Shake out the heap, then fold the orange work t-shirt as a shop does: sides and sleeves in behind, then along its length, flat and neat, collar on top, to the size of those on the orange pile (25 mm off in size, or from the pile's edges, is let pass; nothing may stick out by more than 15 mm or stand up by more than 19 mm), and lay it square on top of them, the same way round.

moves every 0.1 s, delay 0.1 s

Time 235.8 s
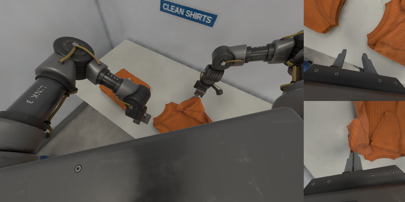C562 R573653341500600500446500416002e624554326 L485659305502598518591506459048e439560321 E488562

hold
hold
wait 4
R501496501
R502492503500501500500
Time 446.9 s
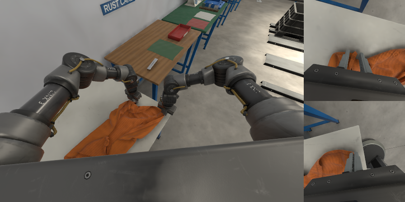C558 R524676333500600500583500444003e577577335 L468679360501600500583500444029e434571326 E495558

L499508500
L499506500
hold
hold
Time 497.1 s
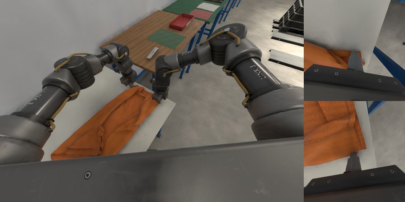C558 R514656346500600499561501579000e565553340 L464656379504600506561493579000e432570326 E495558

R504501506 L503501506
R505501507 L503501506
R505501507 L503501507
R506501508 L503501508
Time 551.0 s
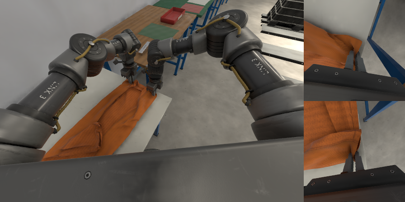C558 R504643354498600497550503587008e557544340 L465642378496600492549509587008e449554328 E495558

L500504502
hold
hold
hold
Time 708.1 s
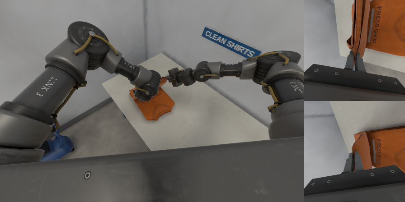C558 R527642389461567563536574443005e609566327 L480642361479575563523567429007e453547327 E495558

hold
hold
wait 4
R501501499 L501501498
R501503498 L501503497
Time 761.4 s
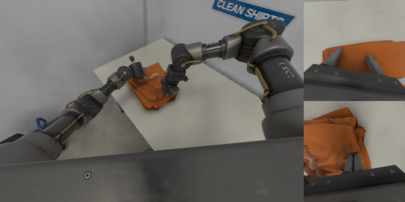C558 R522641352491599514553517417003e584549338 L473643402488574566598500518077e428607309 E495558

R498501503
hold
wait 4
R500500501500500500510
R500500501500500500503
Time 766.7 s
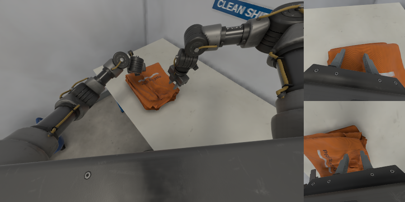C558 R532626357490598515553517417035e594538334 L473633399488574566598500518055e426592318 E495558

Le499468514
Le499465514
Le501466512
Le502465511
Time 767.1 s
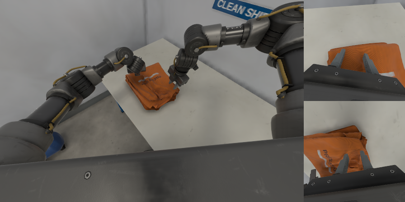C558 R532626357490598515553518417035e594538334 L473633399488574566598500518055e425578323 E495558

Le504465510
L500499500e506463509
Le510465507
Le511465506
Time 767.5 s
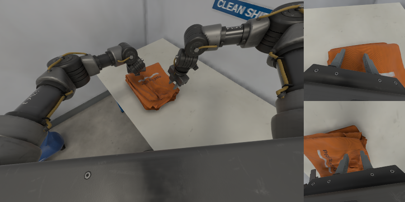C558 R532627357490598515553517417035e594538334 L473633399488574566598500518055e428564327 E495558

Le508476504
hold
L499500500
hold
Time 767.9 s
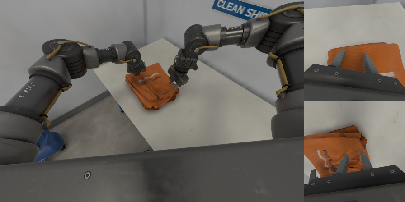C558 R532626358490598515553518417035e594538334 L473633399488575565598500518055e430558328 E495558

hold
L501499496500502500500
R501501500501500500500 L503497491499504501497
R501501500502500501500 L505494486498507503500
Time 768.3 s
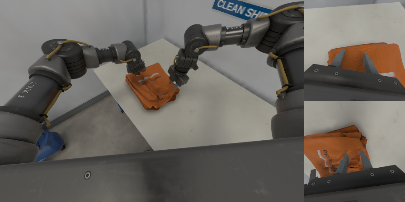C558 R532626358490598515553518417035e594538334 L473633398489575565599500517055e428557328 E495558

R502501500 L507493481497509504500
R503501499502500502500 L508493477497511505500
R503501500503501502500 L509492475497513505497
R502501500503501502500 L509492474496514505500
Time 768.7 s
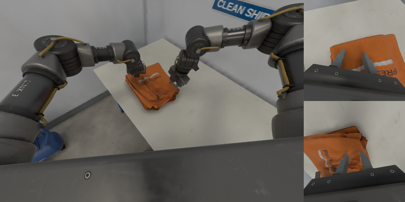C558 R533627357488598517552521417035e597539333 L476630390493577564600506503049e426553328 E495558

R501502500503500502500 L509493473496514505500
R502502500503500502500 L509495474496514505500
R503502500503500501500 L510496475496513505496
R503502500503500501500 L510497474496513506500
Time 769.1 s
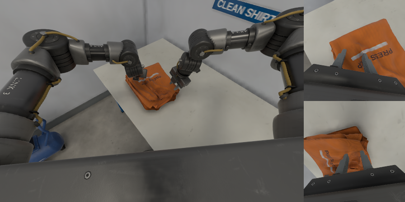C558 R534628358486597522551526418035e600540333 L480627379501579561598513482045e424550328 E495558

R502503500503500502500 L511497474496514506500
R502503500503500502500 L510498475496514506500
R502503499503500502500 L510500475496514505497e502491500
R502503499503500502500 L510501475496514505500
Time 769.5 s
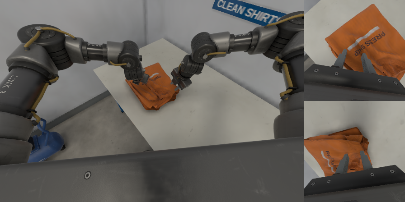C558 R534629358484595526550531419035e603542332 L485626369505583556591519463042e424547328 E495558

R502503500503500502500 L510501475496514505500
R502503500503500501500 L511501476496514505500
R502503500503500501500 L510502476496514505497
R502504500502500502500 L510502476496514505500e508489500
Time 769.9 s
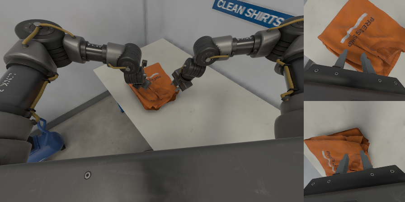C558 R535630358482594530550535421035e605544331 L489627359510586550580523445039e426545328 E495558

R502504500502500502500 L510503476496513505500e513485500
R502504500503500502500 L510503476496513506500e514488500
R502504500503500501500 L510504476496514506500e510494500
R502504499502500501500 L509504479497513504500
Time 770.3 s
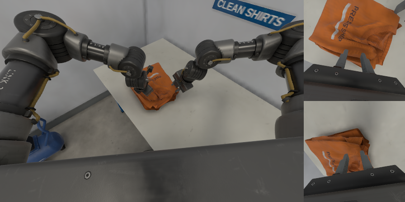C558 R536632358479592533549539422035e608546329 L493628349512589543566526429039e431540328 E495558

R501503500502500501500 L508505482497511504497
R501503500502500501500 L506504486497508503497
L504503491498505502497
L503501495499503501500
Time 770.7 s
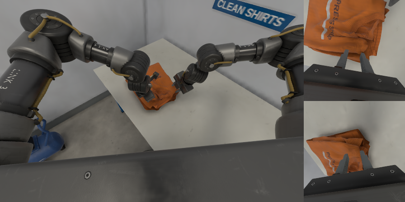C558 R537633358478591536548542423035e609548329 L496630342513592538554526420036e434540328 E495558

hold
hold
L499500500
hold
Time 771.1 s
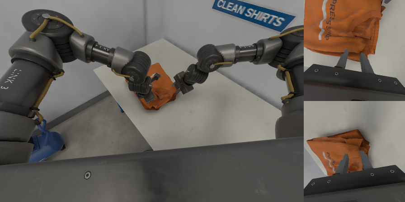C558 R537633358478591536548542423035e609548328 L496630341513592537552526418036e434540328 E495558

hold
hold
L500500500
hold
R500499499
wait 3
R500501500499500500500 L501501500
R499502501498500499500 L502502499
R499503501496500498500 L504504498
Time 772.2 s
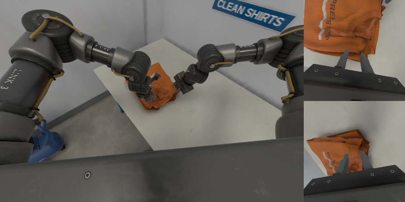C558 R537633358478591535548541423035e609548329 L496630341513592537552526418036e434541328 E495558

R499504501494500496500 L505506498
R499506501493499495500 L505508499
R499507501492499495497 L505509499500500500497
R500508500492500495500 L504510499
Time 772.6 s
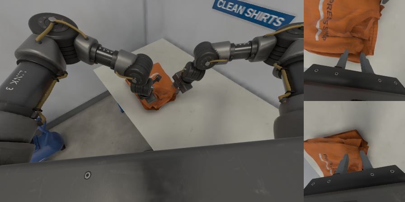C558 R536636358483595527551532420035e604547331 L498633341513592537552526418036e437543328 E495558

R499508500492500495500 L503510499
R500509499495500497500 L502510499
R500509500498500499500 L500510499
R500509500 L500510499
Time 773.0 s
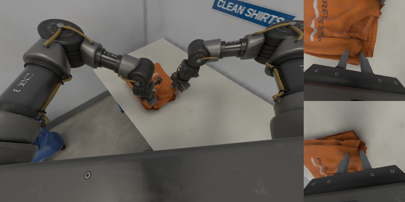C558 R536639358488598518552522418032e600548333 L500637340513592537552526418033e438547328 E495558

R500508500 L500509500
R500507499 L500507500
R500505500 L500505500
hold
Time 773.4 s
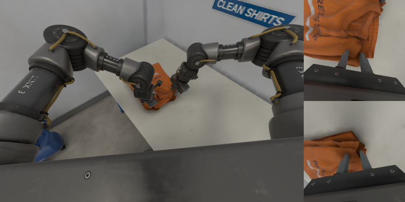C558 R536642358488598518552522418032e599550333 L500641340513592537552526418033e438549328 E495558

R500501500
hold
hold
L499500500
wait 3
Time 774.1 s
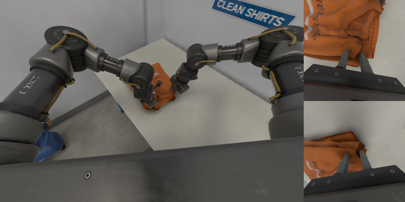C558 R536643358488598518552522418032e599551333 L500641340513592537552526418033e438550328 E495558

R499500501499500500497 L500500501500500500496
R499500501499500500492 L499500502500500500492
R498500502 L499501503
R498500502500500499496 L499501502500500500496
R498500502 L499500502
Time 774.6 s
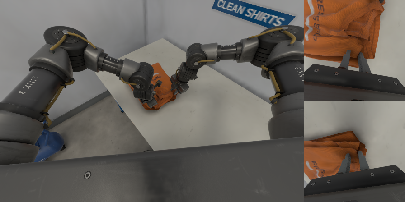C558 R536643359488598517552521417021e598551334 L499641341513592537552526418021e437550328 E495558

R499500502500500500496 L498500502501500500496
R499500502 L499500502
R499500502501500500496 L499501502500500500496
R499500502 L499500502
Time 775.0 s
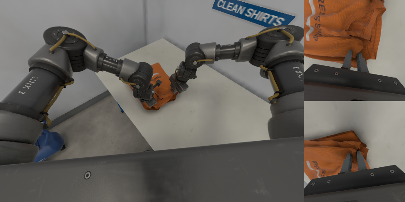C558 R535643360488598517552521417013e597551334 L499642342513592538552526419013e437550329 E495558

R499500502500500500500 L499499502
L499499501
hold
hold
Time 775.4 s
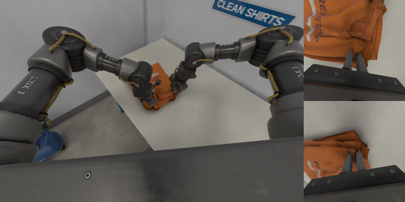C558 R535643360489598518552521417013e597551334 L498641343513592538552526419013e436550328 E495558

R500500500500500500496 L500500500500500500497
L500500500500500500506
hold
hold
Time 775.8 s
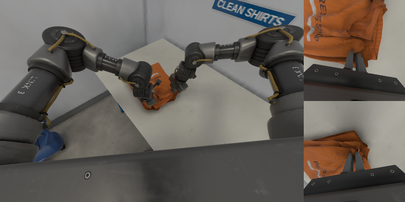C558 R535643360489598518552521417008e597551334 L498641343513592538552526419009e436550328 E495558

R500500500500500500497 L500500500500500500497
hold
hold
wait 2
R500500500500500500490
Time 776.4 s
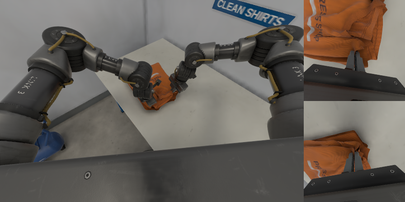C558 R535643360488598518552521418005e597551334 L498641343513592538552526419004e436550328 E495558

hold
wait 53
L500500500500500500496
L500500500500500500497
hold
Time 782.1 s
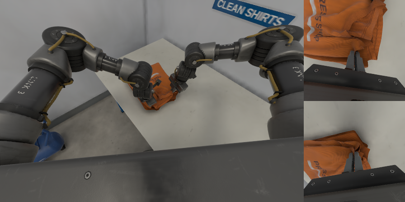C558 R535643360488598518552521418004e597551334 L498641343513592538552526419003e436550328 E495558

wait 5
R500499499 L500499500
L500498499
R501497499 L500497498
R501496499 L500497498
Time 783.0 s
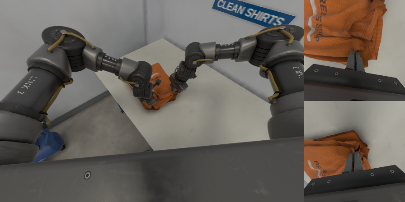C558 R535642360488598518552521418004e597550334 L498641342513592538552526419003e436549328 E495558

R501495499e499494501 L500496498
R501495499e498493501 L499496498
R501495499 L499496497
R501496498 L499497498
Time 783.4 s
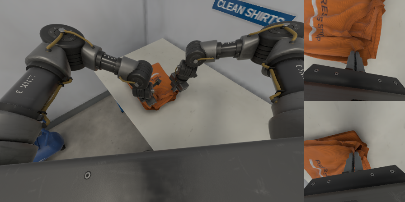C558 R536640360489598518553521418004e598548334 L498639342513592538552526419003e436548328 E495558

R501497499500501500500 L500497498
R501498500
R501499500
hold
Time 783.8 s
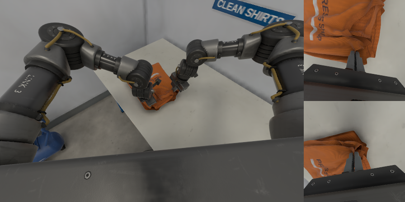C558 R536639359489598518552521417004e598547334 L498639341513592538552526419003e436548328 E495558

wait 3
R500501499
R501502498500499499500 L500499500
R501503497
R501502497500500500510
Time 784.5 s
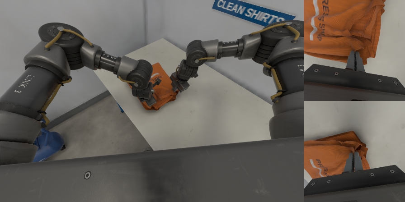C558 R536640359489598518553521418004e598548334 L498638341513592537552526419003e436547328 E495558

R501501498500500500505
R501500499500500500512
hold
R500499499500500500510
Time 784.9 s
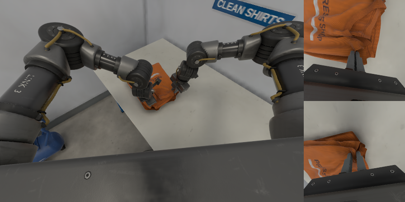C558 R537640358489598518552521417015e598548334 L498638341513592537552526419003e436547328 E495558

hold
R501500499500500500508
R501500499
hold
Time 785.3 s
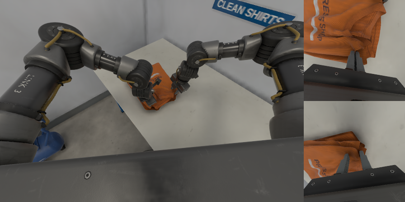C558 R537640358489598518553521417032e599548333 L498638341513592537552526419003e436547328 E495558

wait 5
R499501500500500500497
R499501501500500500493
R499501502
R499501502500500500497
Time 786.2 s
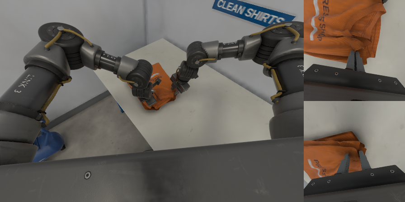C558 R537641358489598518553521417025e598548334 L498638341513592537552526419003e436547328 E495558

R498501502
R498501502500500500497
hold
R499500501
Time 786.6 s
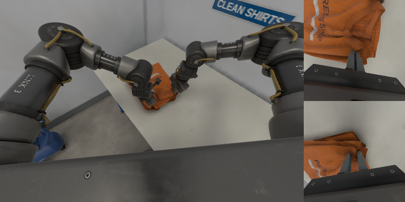C558 R536641359489598518553521418019e598548334 L498638341513592537552526419003e436547328 E495558

hold
hold
hold
hold
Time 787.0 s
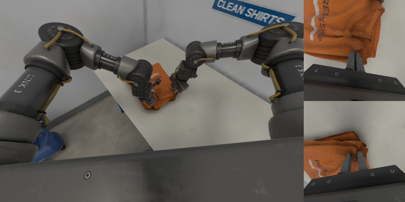C558 R536641359489598518553521417019e597548334 L498638341513592537552526419003e436547328 E495558

hold
R500499501500500500497
R500499501500500500494
R499499501
R499499501
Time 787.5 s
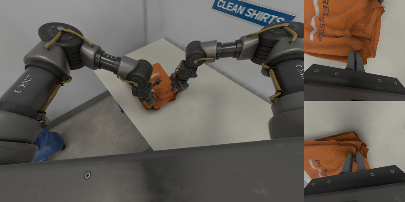C558 R536641360489598518553521417013e597548334 L498638341513592537552526419003e436547328 E495558

R499499501500500500497
R499500500500500500497
R500500500500500500497
hold
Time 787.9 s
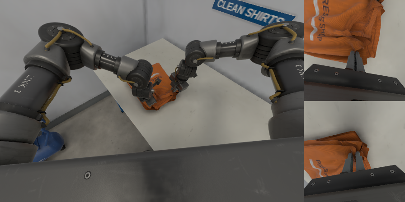C558 R535641360489598517553521417006e597548334 L498638341513592537552526419003e436547328 E495558

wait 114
R500499499
R500498499 L500499499
R501497499
R501496499 L500498498500501500500
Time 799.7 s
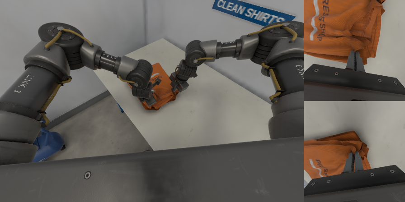C558 R536640360489598518553521417006e597548334 L498638341513592537552526419003e436547328 E495558

R502495498 L500498498
R502495498 L499498498
R502495499 L499498499
R501496499 L500498499
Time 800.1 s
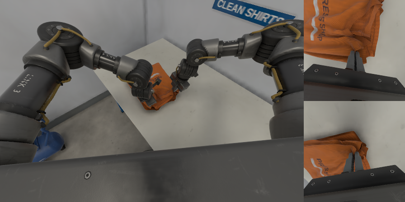C558 R536638359489598518552521417006e598547333 L498638340513592537551526418003e436547328 E495558

R501497499 L500498499500500501500
R501498499
hold
hold
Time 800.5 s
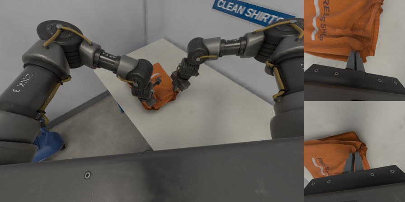C558 R537637359489598518552521417006e599546333 L498637340513592537551526418003e437546328 E495558

hold
hold
hold
R500500499500500500508
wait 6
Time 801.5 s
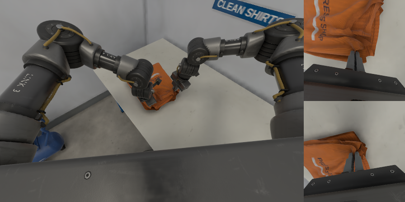C558 R537637359489598517553521417014e599546333 L498637340513592537551526418003e437546328 E495558

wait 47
R500500500500500500494
hold
hold
hold
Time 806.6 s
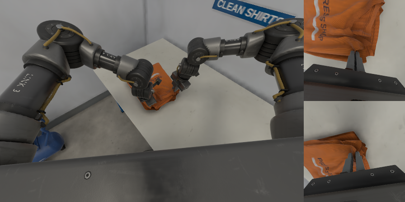C558 R537637359489598517552521417006e599546333 L498637340513592537551526418003e437546328 E495558

hold
hold
R500501500500500500495
hold
hold
